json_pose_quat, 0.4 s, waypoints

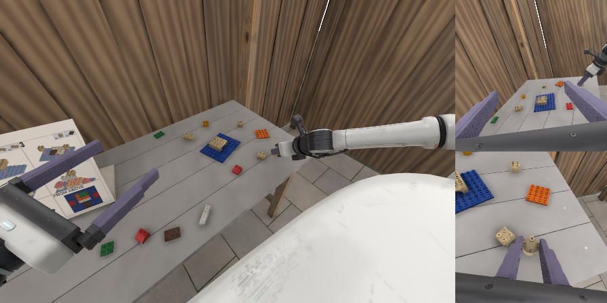R 434 -498 53, 60 -21 -77, -33 -94 0, 31. L 425 7 315, 54 -83 -14, -84 -53 -14, 128. Base. Camera 137 -45 559, 58 -39 -72, -55 -83 0
{"right": {"position": [0.434, -0.498, 0.053], "rotation": [0.059, 0.927, -0.156, 0.335], "gripper": 0.031}, "left": {"position": [0.425, 0.007, 0.315], "rotation": [0.269, 0.635, -0.405, 0.600], "gripper": 0.128}, "base": [0.000, 0.000, 0.000]}

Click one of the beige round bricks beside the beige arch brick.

{"right": {"position": [0.568, -0.436, 0.070], "rotation": [0.064, 0.925, -0.173, 0.333], "gripper": 0.000}}
